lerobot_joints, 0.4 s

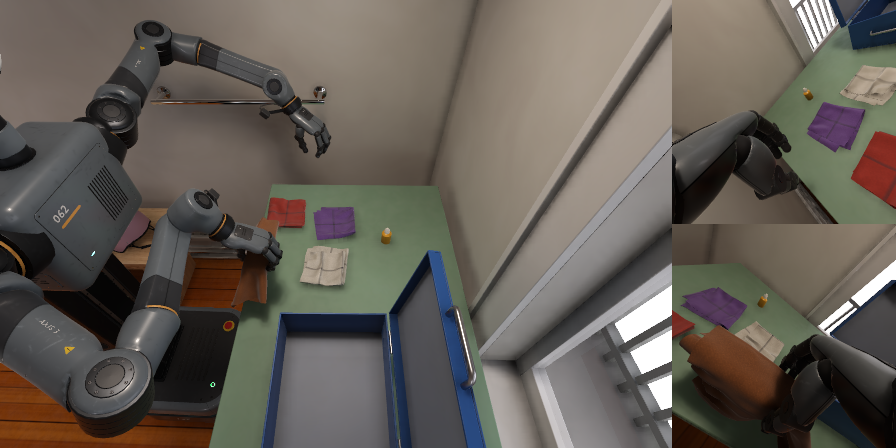R joints 69 44 -83 134 35 -94 105, 438 23 137, 0 0 -100, 100 1 0, 58, tips 17 0 123, 26 75 125, 6 75 125, -15 70 121. L joints 61 108 -81 98 -55 33 149, 534 413 181, 2 0 -100, -94 33 -1, 30, tips 17 -24 123, 26 -70 125, 6 -71 125, -15 -70 121. Torso joints 622. Base. Camera 665 -450 825, -5 65 -76, 100 5 -2
{"right_j1.pos": 69.3, "right_j2.pos": 43.9, "right_j3.pos": -83.0, "right_j4.pos": 134.2, "right_j5.pos": 34.7, "right_j6.pos": -93.7, "right_j7.pos": 104.5, "right_grip.pos": 61, "right_thumb_x.pos": 16.7, "right_thumb_y.pos": 0.0, "right_thumb_z.pos": 123.4, "right_index_x.pos": 26.1, "right_index_y.pos": 75.1, "right_index_z.pos": 124.7, "right_middle_x.pos": 5.6, "right_middle_y.pos": 74.7, "right_middle_z.pos": 125.1, "right_ring_x.pos": -14.7, "right_ring_y.pos": 70.2, "right_ring_z.pos": 121.1, "left_j1.pos": 60.6, "left_j2.pos": 108.3, "left_j3.pos": -81.0, "left_j4.pos": 98.5, "left_j5.pos": -54.6, "left_j6.pos": 33.4, "left_j7.pos": 148.9, "left_grip.pos": 31, "left_thumb_x.pos": 16.8, "left_thumb_y.pos": -23.6, "left_thumb_z.pos": 123.4, "left_index_x.pos": 25.6, "left_index_y.pos": -69.7, "left_index_z.pos": 124.7, "left_middle_x.pos": 5.6, "left_middle_y.pos": -70.5, "left_middle_z.pos": 124.6, "left_ring_x.pos": -14.7, "left_ring_y.pos": -70.3, "left_ring_z.pos": 120.9, "t1.pos": 621.6, "forward.pos": 0.0, "left.pos": 0.0, "turn_left.pos": 0.0}

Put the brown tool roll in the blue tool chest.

{"right_j1.pos": 72.5, "right_j2.pos": 47.8, "right_j3.pos": -73.2, "right_j4.pos": 136.6, "right_j5.pos": 44.8, "right_j6.pos": -96.5, "right_j7.pos": 99.8, "right_grip.pos": 45, "right_thumb_x.pos": 17.8, "right_thumb_y.pos": 22.3, "right_thumb_z.pos": 123.2, "right_index_x.pos": 25.2, "right_index_y.pos": 65.8, "right_index_z.pos": 122.9, "right_middle_x.pos": 5.6, "right_middle_y.pos": 67.8, "right_middle_z.pos": 123.3, "right_ring_x.pos": -14.6, "right_ring_y.pos": 68.1, "right_ring_z.pos": 120.6, "left_j1.pos": 60.6, "left_j2.pos": 108.4, "left_j3.pos": -81.0, "left_j4.pos": 98.6, "left_j5.pos": -54.6, "left_j6.pos": 33.4, "left_j7.pos": 149.0, "left_grip.pos": 32, "left_thumb_x.pos": 16.7, "left_thumb_y.pos": -23.7, "left_thumb_z.pos": 123.4, "left_index_x.pos": 25.9, "left_index_y.pos": -70.5, "left_index_z.pos": 124.5, "left_middle_x.pos": 5.6, "left_middle_y.pos": -71.0, "left_middle_z.pos": 124.6, "left_ring_x.pos": -14.7, "left_ring_y.pos": -70.7, "left_ring_z.pos": 121.4, "t1.pos": 621.7, "forward.pos": 0.0, "left.pos": 0.0, "turn_left.pos": 0.0}
